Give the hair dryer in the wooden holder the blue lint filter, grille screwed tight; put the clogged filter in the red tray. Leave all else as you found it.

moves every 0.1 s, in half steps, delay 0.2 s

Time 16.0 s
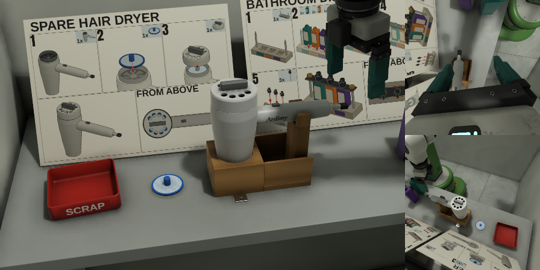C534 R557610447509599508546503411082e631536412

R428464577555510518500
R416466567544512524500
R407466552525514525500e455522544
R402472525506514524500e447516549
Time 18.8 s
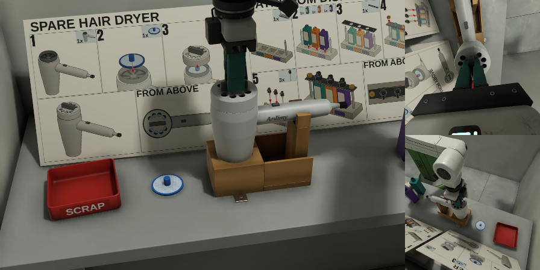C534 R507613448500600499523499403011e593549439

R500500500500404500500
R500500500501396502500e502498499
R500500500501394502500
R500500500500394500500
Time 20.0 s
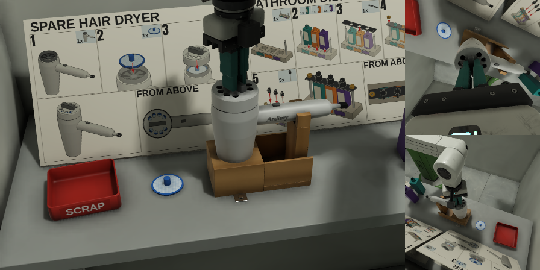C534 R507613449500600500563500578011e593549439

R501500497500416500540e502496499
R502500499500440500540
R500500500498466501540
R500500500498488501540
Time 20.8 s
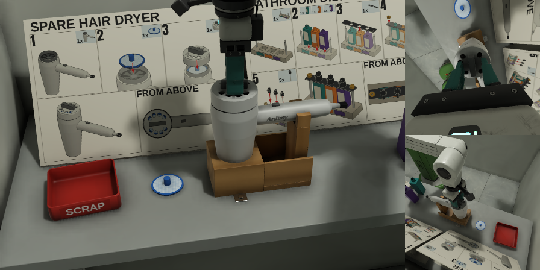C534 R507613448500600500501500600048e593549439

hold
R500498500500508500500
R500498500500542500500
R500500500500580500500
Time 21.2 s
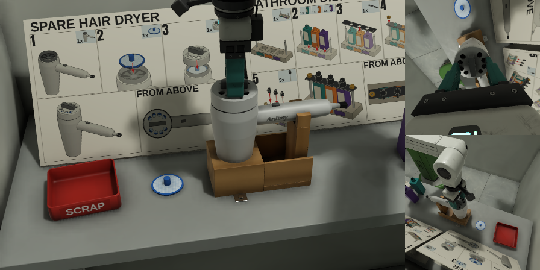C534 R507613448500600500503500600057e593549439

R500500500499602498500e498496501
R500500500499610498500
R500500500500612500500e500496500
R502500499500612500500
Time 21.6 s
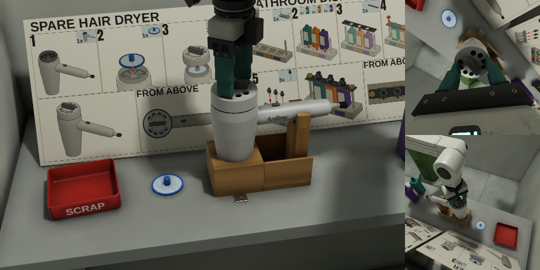C534 R507613448500600499566500575057e592549439

R500498500500612500500e502492499
R500500500500614500500
R500498500499614498500
R500498500499612498500
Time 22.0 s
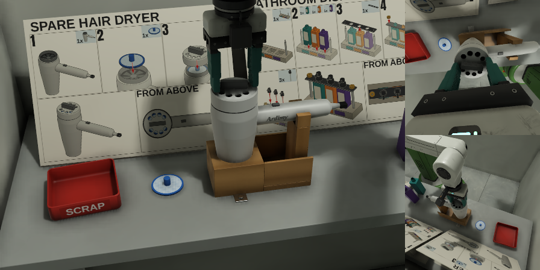C534 R507613448500600499600500502057e593548439

R500500500499612498500e500492500
R500500500502612499483
R500498500502612499500
R499500498500610500462
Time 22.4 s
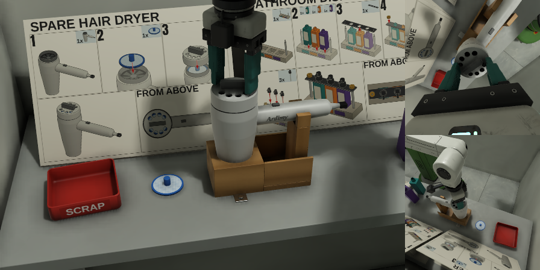C534 R507613449500600500568500427057e592547439

R502500499500596500500e502494499
R502500499500572500460
R500498500500526500460
R500498500498480501460
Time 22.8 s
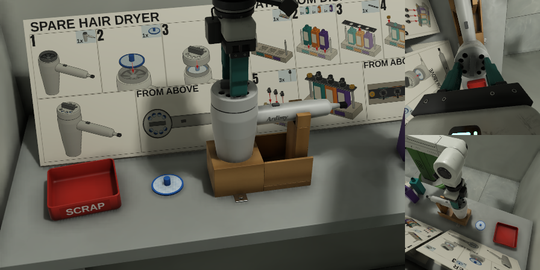C534 R507613448500600500506500400042e593547439

R500500500498438501466
R500500500500408500500e498502501
R500500500500394500500
R500498500500390500500e500496500
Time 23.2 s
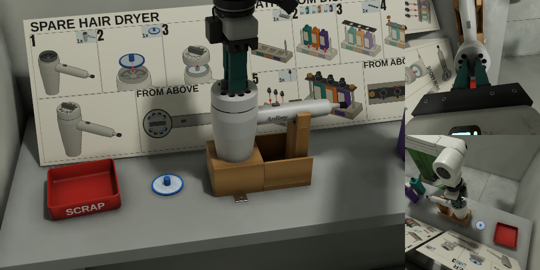C534 R507613448500600499543500410011e593548439

R500498500500388500500
R500500500501388502500
R500498500501388502500e500502500
R500498500501388502500
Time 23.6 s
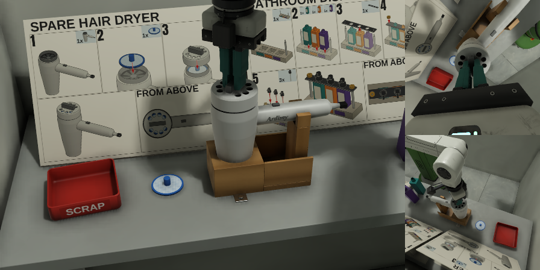C534 R507613448500600499595500470011e592549439

R500500500500388500500e500496500
R500500500500388500500
R500500500501388502500
R500500500499388503500e502500499
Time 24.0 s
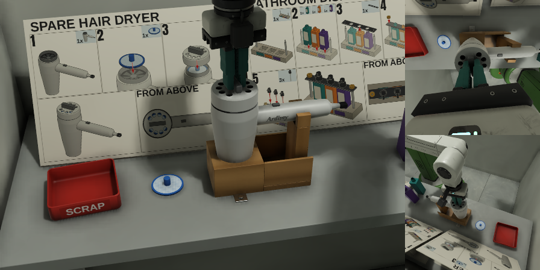C534 R507612448500600500587500550011e592548439

R500500500498392501500
R500500500500398500540
R502500499501422502540
R502500499498448501540
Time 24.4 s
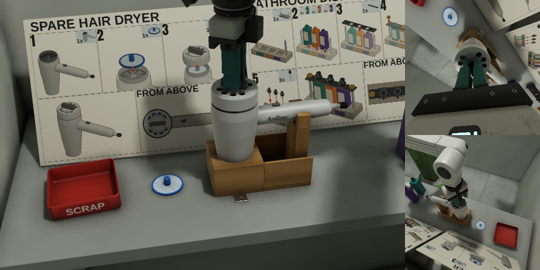C534 R507612448500600500525500597011e592549439

R500500500498474501540e500496500
R498500501500492500540
R500498500500500500534
R500500500500500500500
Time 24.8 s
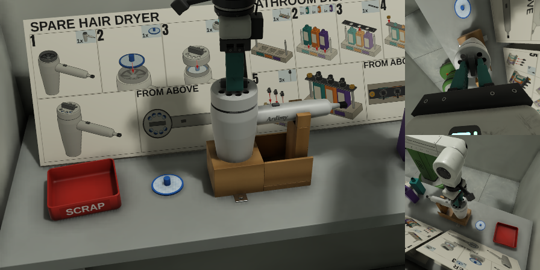C534 R507612448500600499501501600033e592549439

hold
hold
hold
R500500500500542500500
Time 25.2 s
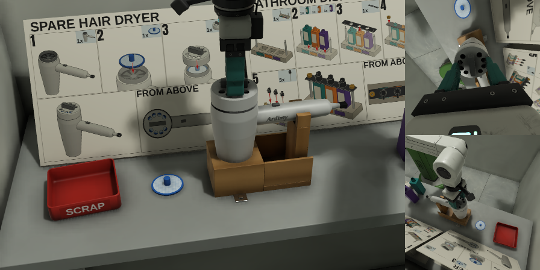C534 R507612448500600499501501600058e592549439

R499500498500584500500
R499498498500606500500e502494499
R500498500500610500500
R502500499499612498500
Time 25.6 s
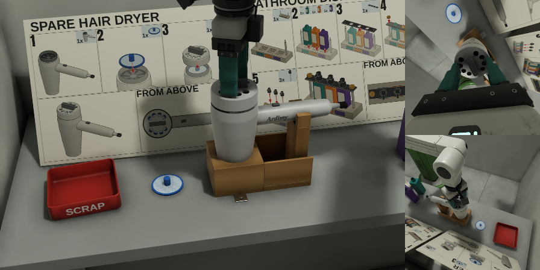C534 R507612448500600499549501587058e593549439

R502500499499612498500e500494500
R500500500500612500500
R500498500502614499500
R499500498499614498500e498498501
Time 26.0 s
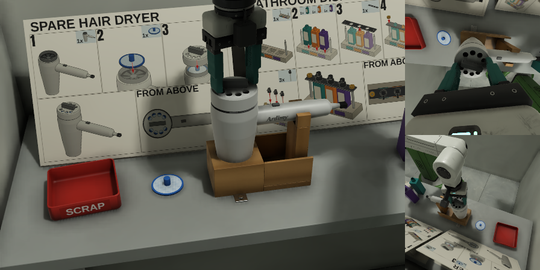C534 R507612448500600499597501523058e593548439

R499500498499612498500
R500500500500612500500
R500500500500612500482e502494499
R501498502500612500500
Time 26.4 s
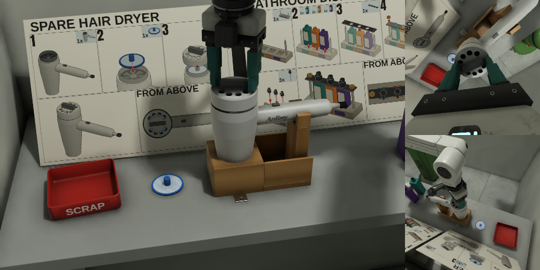C534 R507612448500600499582500443058e592548439

R500498500499610498462
R500500500499596498500
R500500500500572500460e500498500
R500500500500526500460
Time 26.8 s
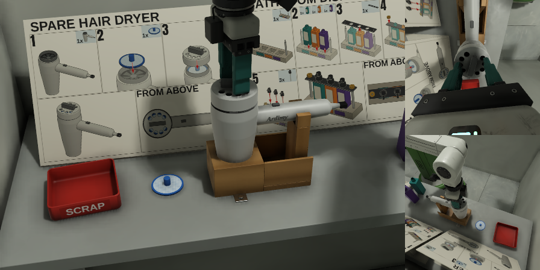C534 R507612448500600499518499402039e592548439

R500498500500480500500
R500500500500438500500
R500498500500408500500e500500500
R500498500500394500500
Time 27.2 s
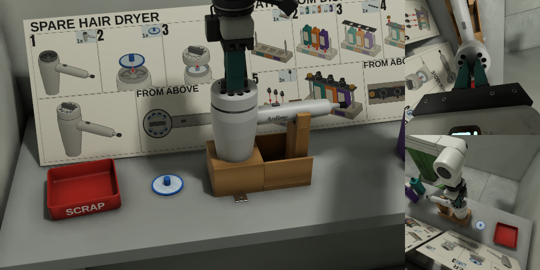C534 R507612448500600499525499403011e592548439

R500498500501390502500e502498499
R500498500501388502500
R500498500500388500500
R500498500500388500500e500500500
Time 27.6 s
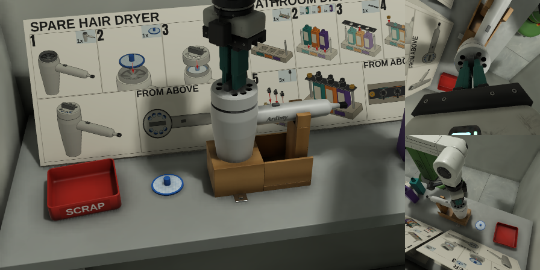C534 R507612448500600500587500451011e592548439

R500498500500388500500
R502498499498388501500e500502500
R500498500498388501500
R500498500498388501500e500498500
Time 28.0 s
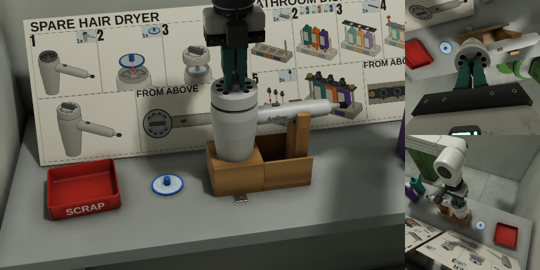C534 R507612448500600500595500531011e592548439

R499498498500388500500
R502498499498392501500
R502498499498398501540e500504500
R500500500498422501540
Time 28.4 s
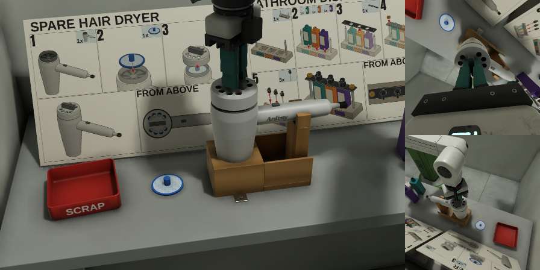C534 R507612448500600500543500590011e592549439

R499500498500448500540
R500500500500474500540
R500498500500492500536
hold
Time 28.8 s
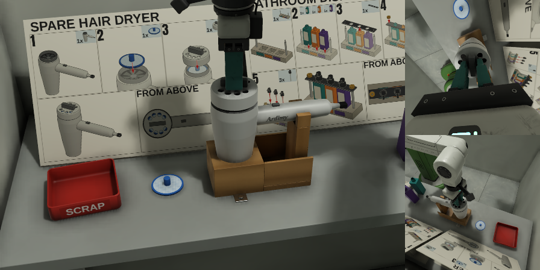C534 R507612448500600500502500600031e592549439

hold
hold
hold
hold
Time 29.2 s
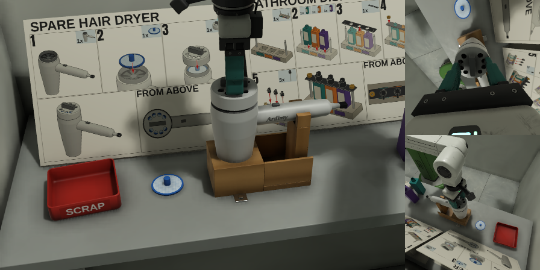C534 R507612448500600500501500600058e592549439

R502500499500542500500e502494499
R502500499500584500500
R500500500500604500500e500496500
R500498500500610500500
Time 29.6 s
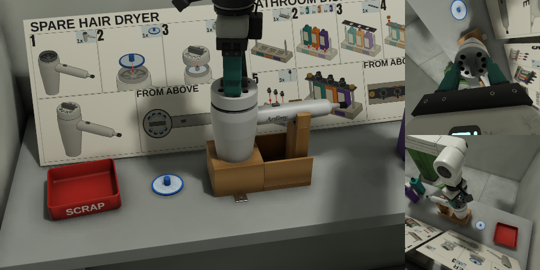C534 R507612448500600500531500595058e593549439

R500500500500612500500e500494500
R500500500500612500500
R500500500500612500500
R500500500499612498500e500494500
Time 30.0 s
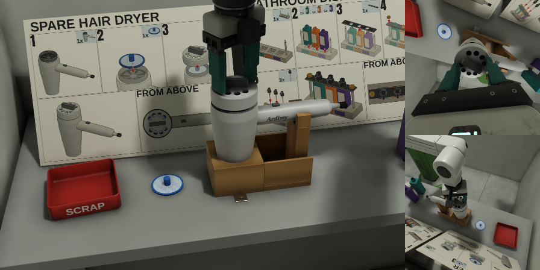C534 R507612448500600500591500542058e593548439

R500498500499614498500
R500498500500614500500
R500500500500612500500e500500500
R502500499499612498482
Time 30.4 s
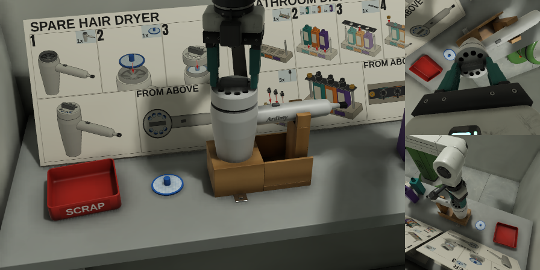C534 R507612448500600500592500461058e592548439

R500500500499612498500e500492500
R500500500500610500462
R500498500500596500500
R499498498500572500460
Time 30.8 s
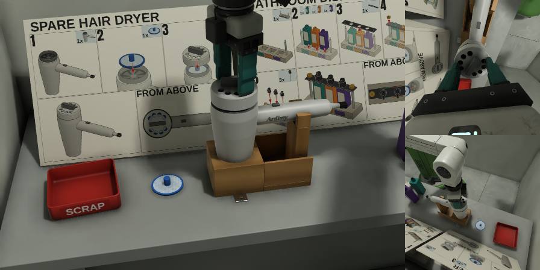C534 R507612448500600499534499406058e592547439

R500500500500526500460e500496500
R500500500500480500460
R500500500500438500500
R499500498500408500500e500500500
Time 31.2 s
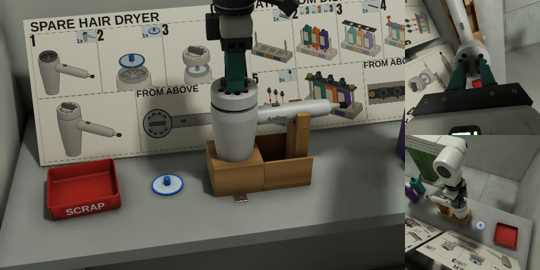C534 R507612448500600500511500401023e592547439

R500498500500394500500
R502498499500390500500
R500498500500388500500e498504501
R500498500500388500500
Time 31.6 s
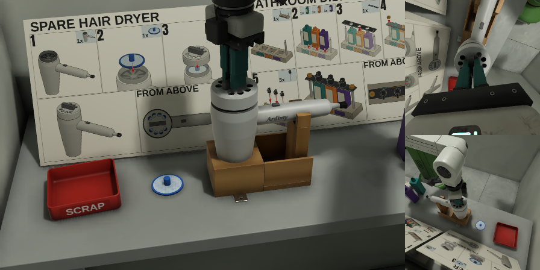C534 R507612448500600499575500434011e592548439

R500498500501388502500e502496499
R500498500501388502500
R500498500500388500500
R500498500498388501500e500502500
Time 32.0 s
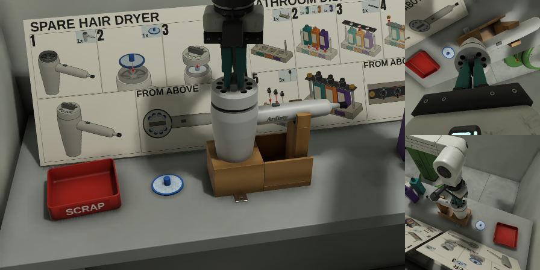C534 R507612448500600500600500500011e592548439

R500498500498388501500
R502498499499388503500
R500498500499390503500e502502499
R500498500500398500540
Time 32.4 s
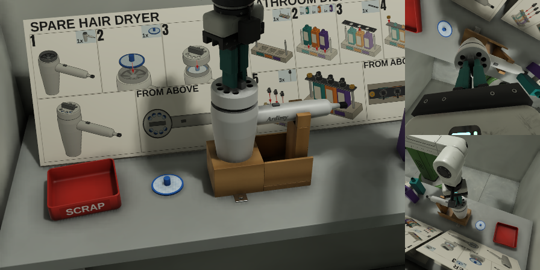C534 R507611448500600500560500580011e593549439

R499498498500422500540
R500498500500448500540
R500498500498474501540
R500500500498492501540
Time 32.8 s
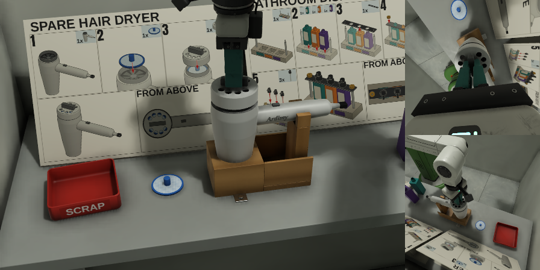C534 R507611448500600500505500600017e592549439

R502500499500500500532
hold
R500500500
hold
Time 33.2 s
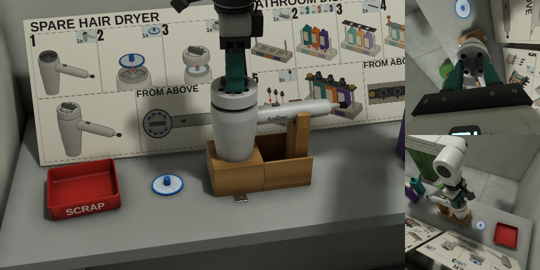C534 R507611448500600500501500600053e593549439

hold
R500500500500542500500e500496500
R500500500500584500500
R500498500500606500500e502492499
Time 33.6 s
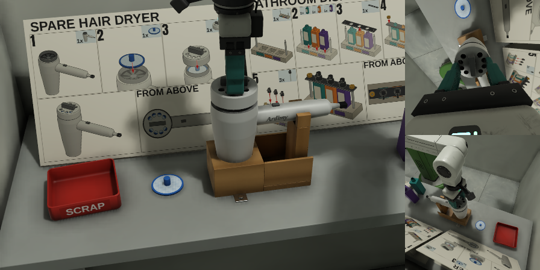C534 R507611448500600500505500600058e592549439

R500498500500610500500
R500498500500612500500
R500500500500612500500e500496500
R500500500499612498500
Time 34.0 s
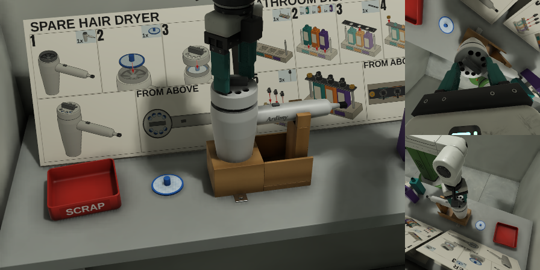C534 R507611448500600500580500560058e593548439

R500500500499612498500e500490500
R499500498500614500500
R502498499500614500500
R502500499499612498500e500496500
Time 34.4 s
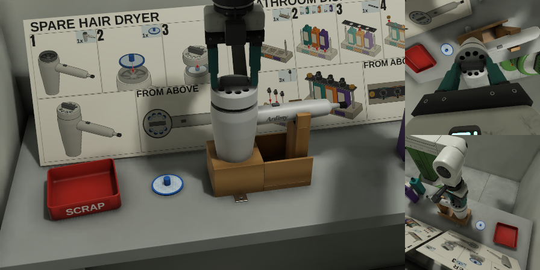C534 R507611448500600500598500481058e592547439

R500500500499612498482
R500500500500612500500
R500500500500610500462e502494499
R500500500499596498500
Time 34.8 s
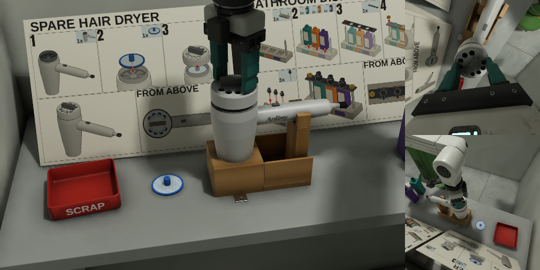C534 R507611448500600499552500415058e593547439

R500498500499574498460
R500498500500532500460
R500498500500492500460
R500500500500460500500
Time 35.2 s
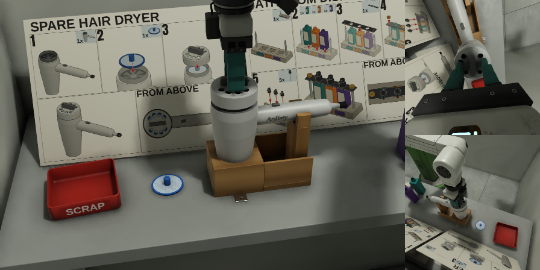C534 R507611448500600499503499400031e592546439

R500500500500442500500
R500500500500448500500e500498500
R500498500500466500500
R500496500500484500500
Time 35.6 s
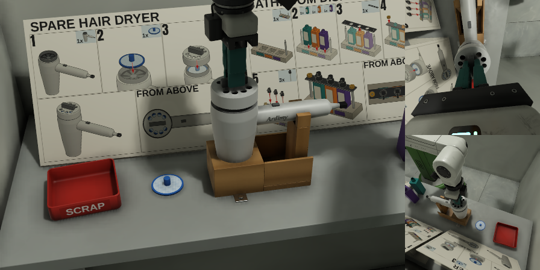C534 R507611448500600499535499406011e592546439

R500492500
hold
hold
hold
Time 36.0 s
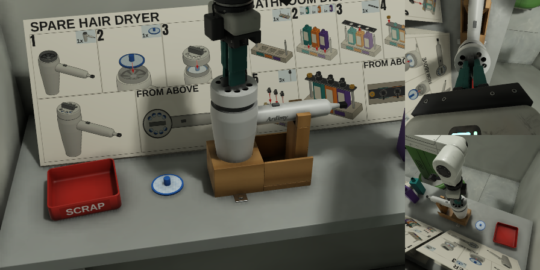C534 R507610448500600499542499409011e592546439

R499482498
R493466490500502500500
R469466462500506500500
R443480435500510500500e448482514
